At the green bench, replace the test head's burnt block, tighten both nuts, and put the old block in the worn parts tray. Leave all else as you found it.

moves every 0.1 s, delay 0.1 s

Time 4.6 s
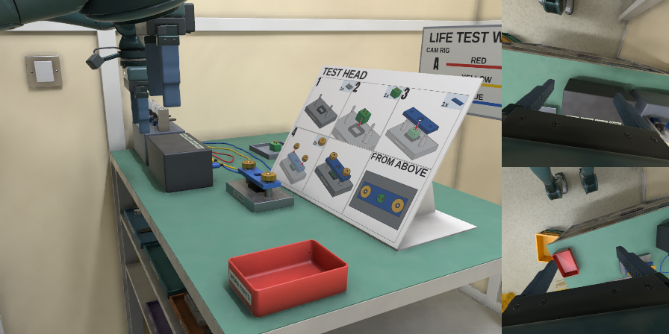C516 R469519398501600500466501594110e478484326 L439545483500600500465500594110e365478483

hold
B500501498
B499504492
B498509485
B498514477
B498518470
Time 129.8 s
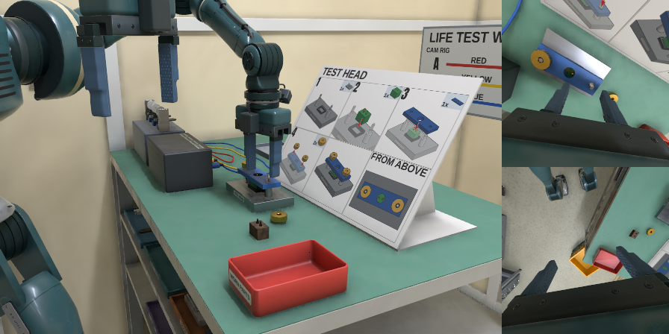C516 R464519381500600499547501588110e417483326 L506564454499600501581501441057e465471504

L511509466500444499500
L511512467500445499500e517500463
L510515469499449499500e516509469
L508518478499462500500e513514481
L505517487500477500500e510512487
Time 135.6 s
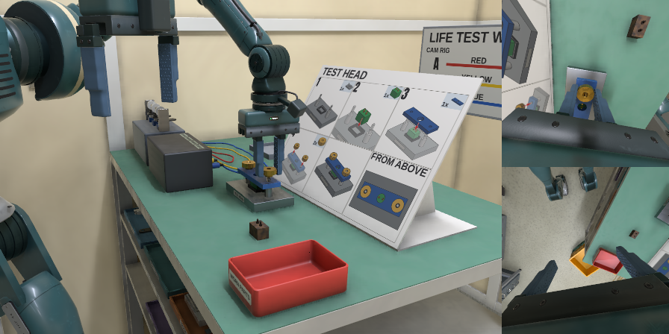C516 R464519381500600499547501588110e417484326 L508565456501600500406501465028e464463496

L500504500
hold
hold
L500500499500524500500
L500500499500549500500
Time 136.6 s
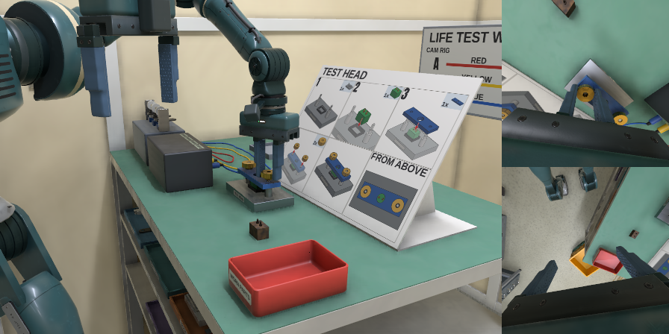C516 R464519381500600499547501588110e417484326 L507566456500600500443500582028e465471504

L499500499500559500500
L499500499500559500500
L499500500500560501500
L499501500500560501500
L500501500500559500500
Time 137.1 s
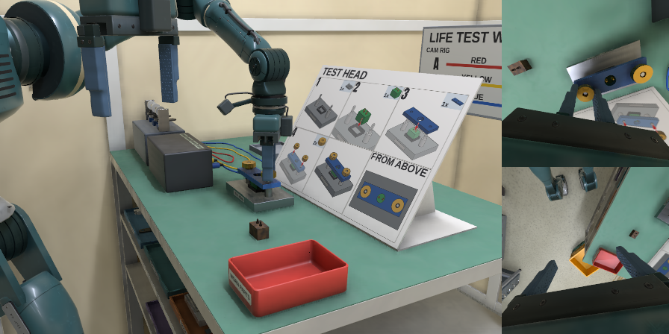C516 R464519381500600499547501588110e417484326 L507566457500600500538500593028e465477508

L500501500500559500500
L500501500500559500500
L500501500500559500500
L500500501500559500500
L500500501500559500500
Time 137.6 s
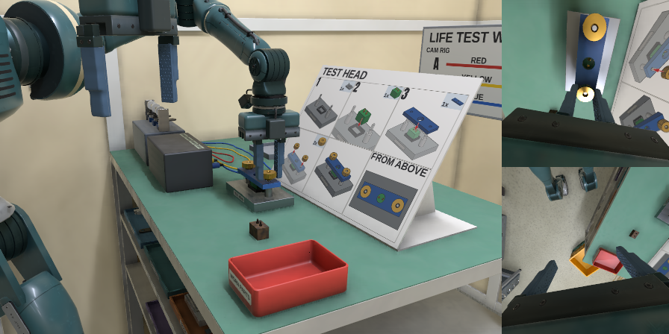C516 R464519381500600499547501588110e417484326 L507566457500600500600500510028e464480510

L500500500500559500500
L500500500500559500500
L500500500500559500500
L501500500500559500500
L501500500500559500500
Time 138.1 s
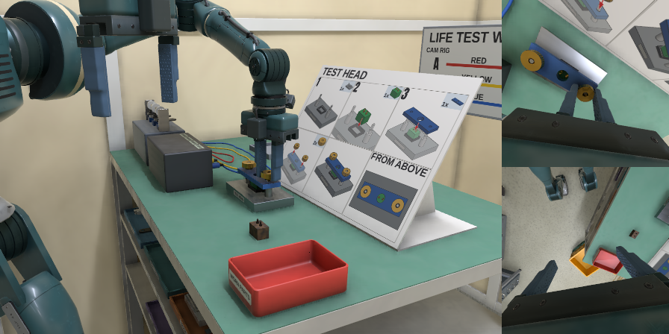C516 R464519381500600499547501588110e417484326 L508566457500600501554500416028e464483511

L501500500500559500500
L501500500500555500500
L501500500500535500500
L501500500500513500500
hold
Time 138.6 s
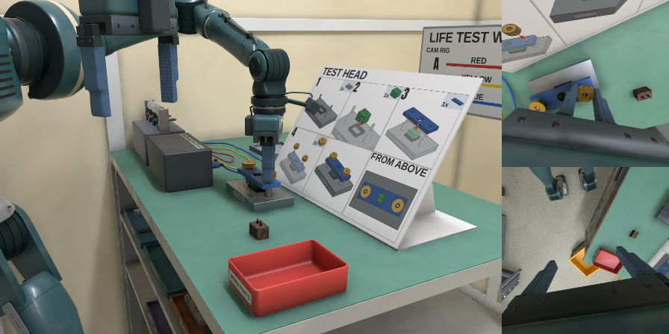C516 R464519381500600499547501588110e417484326 L508566457500600500483500402028e464484512

hold
L501500500500475500515
L500500500500450500507
L500500500500440500500e500498499
L500500500500440500500e500499499
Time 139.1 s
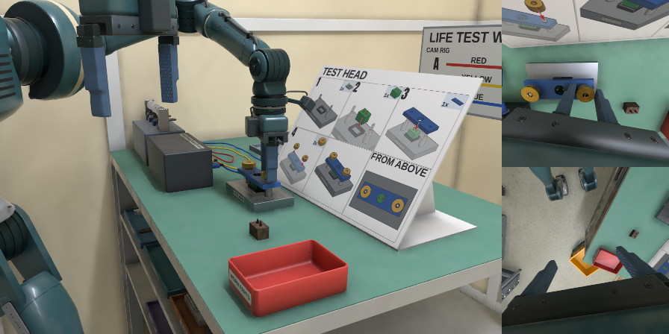C516 R464519381500600499547501588110e417484326 L508566457500600500539500408035e464483512

L500500500500440500500
L500500499500439500500
L500500499500439500500
L500500500500440500500
L500499500500440500500
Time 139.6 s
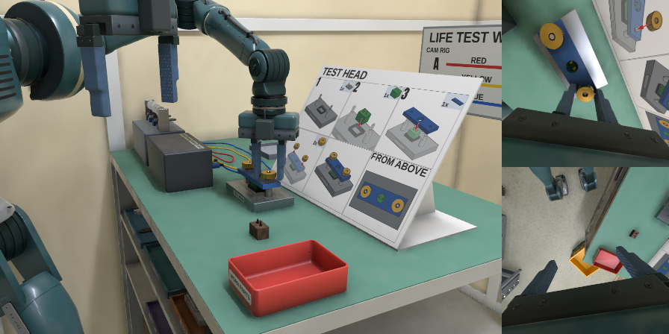C516 R464519381500600499547501588110e417484327 L508566457500600500600500495035e464480510

L500500500500440501500
L500500500500440501500
L500500500500440500500
L500500500500440500500e500495498
L499500500500440500500
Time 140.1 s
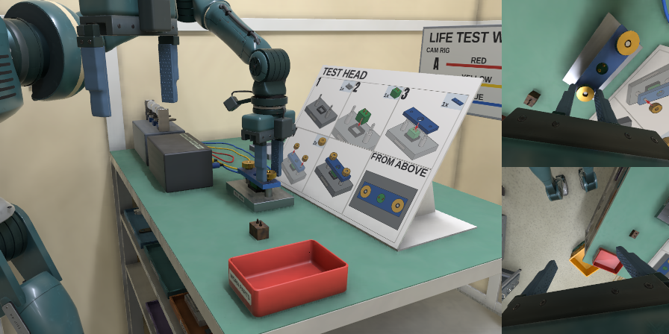C516 R464519381500600499547501588110e417484327 L507566457499600500549501587035e465477508

L500500500500440500500
L500500500500440500500
L500500500500440500500
L500500500500440500500
L500500500500440500500
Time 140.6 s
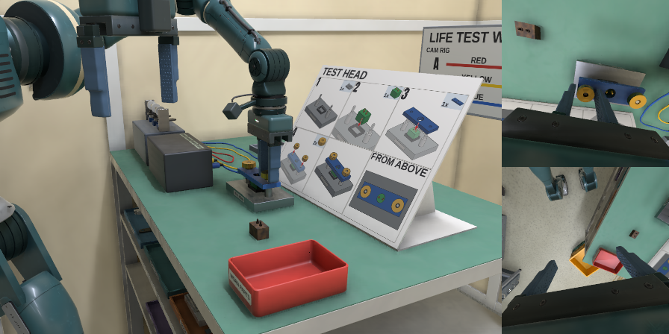C516 R464519381500600499547501588110e417484326 L507566456500600499435500576035e465472505

L500499500500440500500
L500500500500440500500
L500500500500440500500e500485486
L500499500500440500500e500484484
L500499500500448500465e499487485
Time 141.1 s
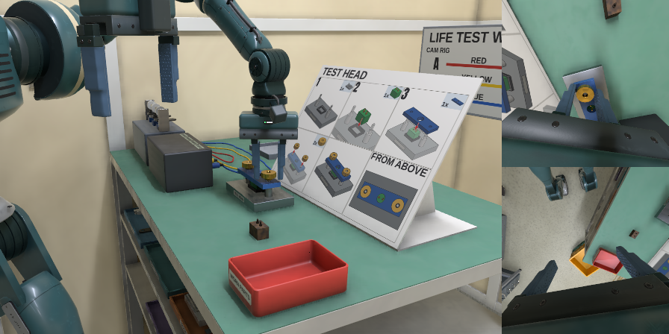C516 R464519381500600499547501588110e417483326 L508566456500600500403500476035e465465498

L500500500500489500500
L500500500500534500500
L500500500500556500500
L500500500500560500500
L500500500500560500500
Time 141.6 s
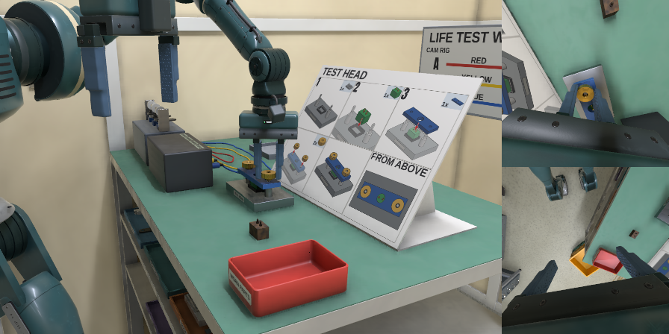C516 R464519381500600499547501588110e417484326 L507566456500600500406500533028e465469501

L500500500499560500500
L500500500500561500500
L500500500500561500500
L500500500500560500500
L500500500500560500500
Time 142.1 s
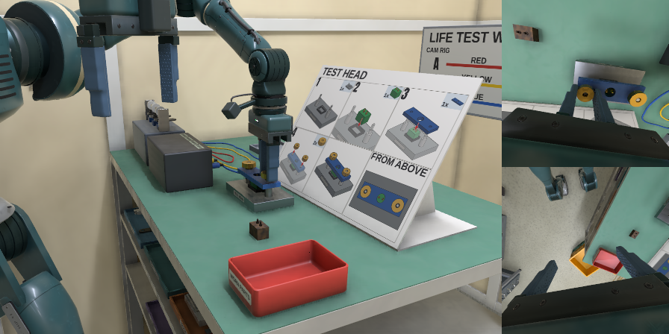C516 R464519381500600499547501588110e417484327 L507566456500600500488500599028e464475507

L500500500500560500500
L500500500500560500500
L500500500500560500500
L500500499500560500500
L500501499500560500500
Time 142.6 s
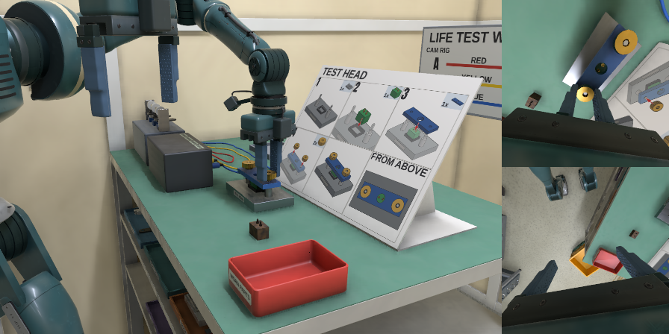C516 R464519381500600499547501588110e417484327 L507566457500600500584500555028e464480510

L500501500500560500500
L500500500500560500500
L500500500500561500500
L500500499500561500500
L500500499500560500500
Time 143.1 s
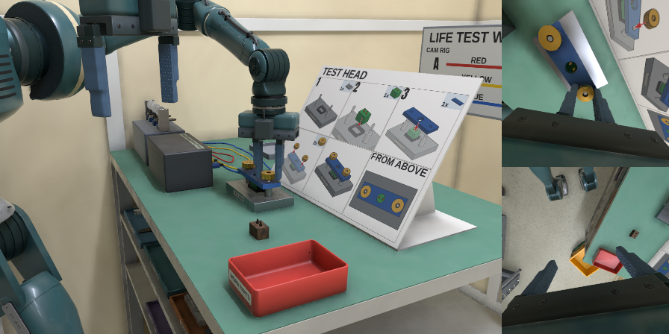C516 R464519381500600499547501588110e417484326 L508566457500600501580500439028e464482511

L500500499500560500500
L500500500500560500500
L500500500500560500500
L500500500500556500500
L500500499500536500500
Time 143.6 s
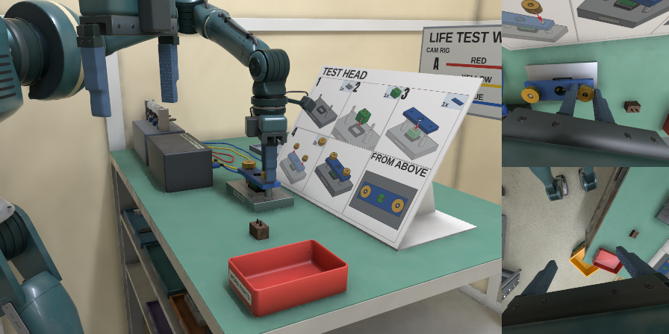C516 R464519381500600499547501588110e417484326 L508566457500600500495500400028e464484512

hold
hold
L500500500500500500500
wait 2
L500500500500475500515
L500500500500450500507
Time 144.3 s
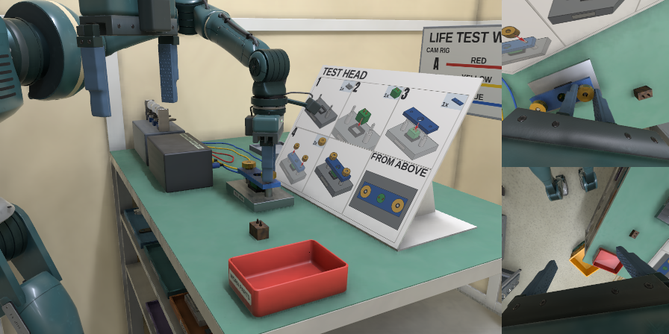C516 R464519381500600499547501588110e417484327 L508566457500600500496500400029e464484512

L500500500500441500500e501498499
L500501500500441500500e501499499
L500501500500440500500
L500500500500440500500
L500499500500439500500
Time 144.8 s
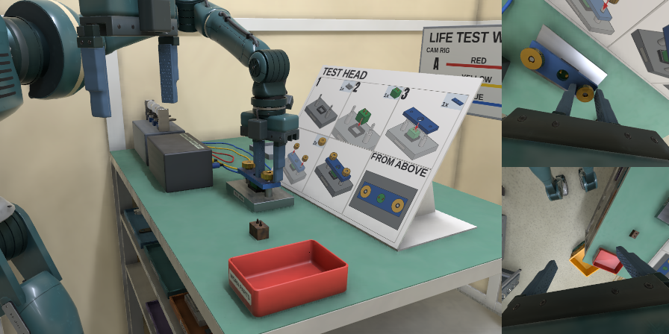C516 R464519381500600499547501588110e417483326 L508566457500600500592500462035e465482511

L500500500500439500500
L500500500500440501500
L500500500500440501500
L500500500500440500500
L500500500500440500500
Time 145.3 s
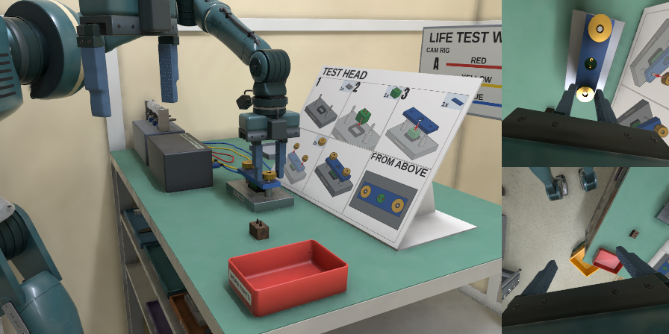C516 R464519381500600499547501588110e417483326 L507566457499600500582501557035e465478509

L500500500500440500500
L500500500500440500500
L500500500500440500500
L500500500500440500500
L500499500500440500500
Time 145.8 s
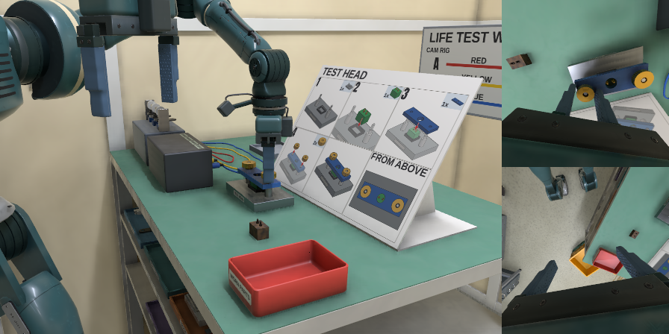C516 R464519381500600499547501588110e417483326 L507566456500600499485500599035e465474506

L499499500500440500500
L500500500500440500500
L500500500500440500500
L500500500500440500500
L500500500500440500500
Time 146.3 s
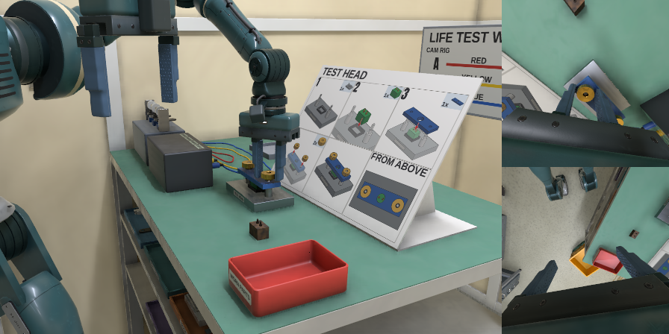C516 R464519381500600499547501588110e417483326 L508566456500600500402500519035e465468501

L500500500500440500500
L500500500500448500465
L500500500500489500500
L500500500500534500500
L500500500500556500500
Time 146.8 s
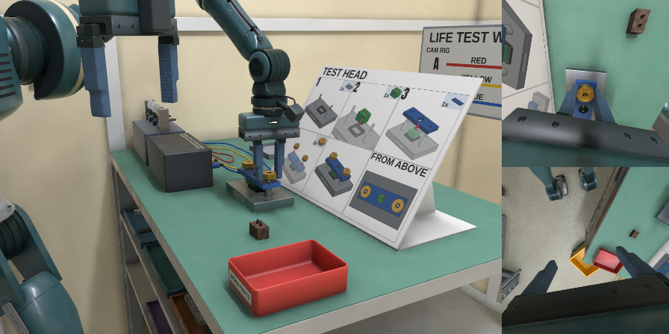C516 R464519381500600499547501588110e417483326 L508566456500600500400500500028e465466499

L500500500500560500500
L500500500500560500500
L500500500500560500500
L500500500500560500500
L500500500500560500500
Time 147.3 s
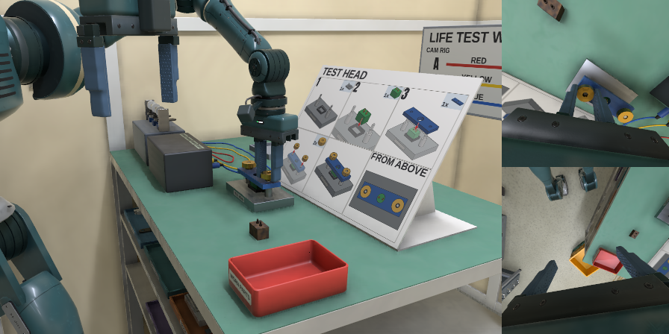C516 R464519381500600499547501588110e417483326 L507566456500600500446500584028e465473505

L500500500500560500500
L500500500500561500500
L500500500500561500500
L500500500500560500500
L500500500500560500500
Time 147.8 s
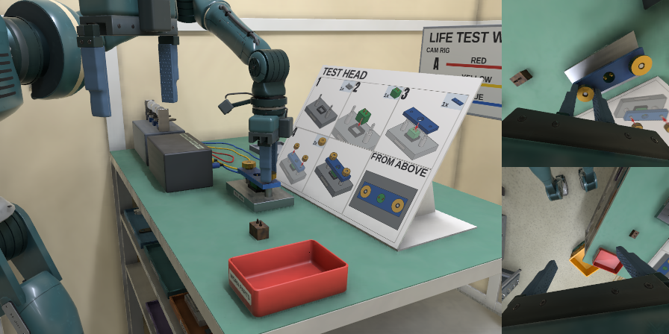C516 R464519381500600499547501588110e417483326 L507566457500600500552500585028e465478509

L500500500500560500500
L500500500500560500500
L500500500500560500500
L500500500500560500500
L500500500500560500500
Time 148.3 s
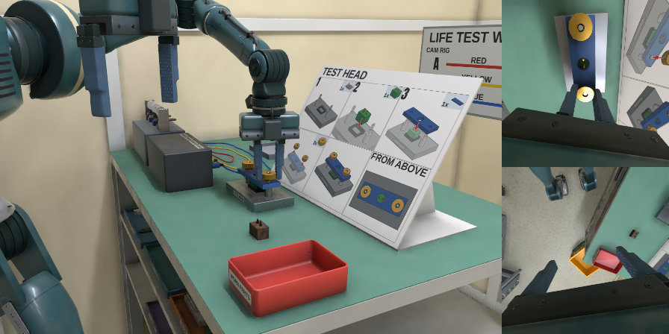C516 R464519381500600499547501588110e417483326 L507566457500600500600500491028e465481511

L500500500500560500500
L500500500500560500500
L500500500500561500500
L500500500500560500500
L500500500500560500500
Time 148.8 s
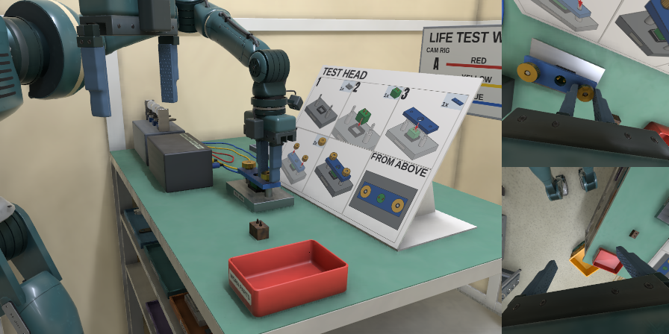C516 R464519381500600499547501588110e417483326 L508566457500600500536500407028e465483512

L500500500500556500500
L500500500500536500500
hold
L500500500500502500500
hold
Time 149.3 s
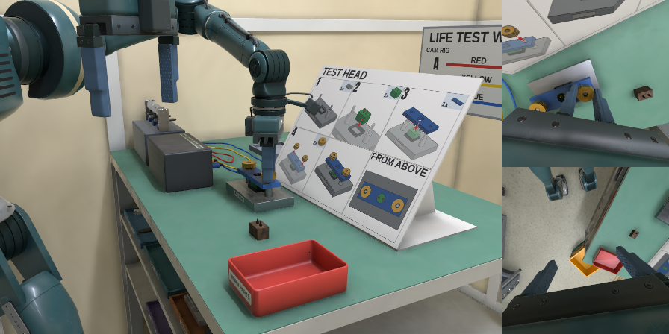C516 R464519381500600499547501588110e417483326 L508566457500600500483500401028e465484512

L500500500500496500515
L500500500500475500508e500502501
L500500500500453500500
L500500500500442500500
L500500500500440500500
